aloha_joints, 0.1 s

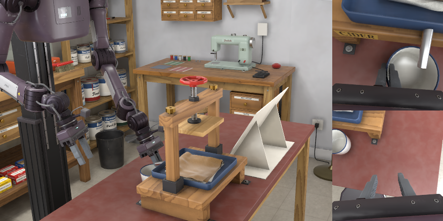R joints -27 4 13 109 -33 -56 10, 376 -260 905, 38 10 -92, 23 -97 0, 46. L joints 7 -6 -31 48 18 -31 19, 486 42 759, 48 -1 -88, 1 -100 2, 6. Torso joints 941. Base. Camera 1296 -1240 1476, -49 82 -30, 86 51 -4
[0.130, -0.108, -0.535, 0.844, 0.306, -0.539, 0.330, 0.05, -0.473, 0.065, 0.227, 1.898, -0.575, -0.978, 0.174, 0.41, 0.941, 0.000, 0.000, 0.000]

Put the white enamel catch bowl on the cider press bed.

[0.143, -0.116, -0.542, 0.811, 0.320, -0.528, 0.330, 0.00, -0.470, 0.064, 0.228, 1.896, -0.578, -0.979, 0.175, 0.41, 0.941, 0.000, 0.000, 0.000]
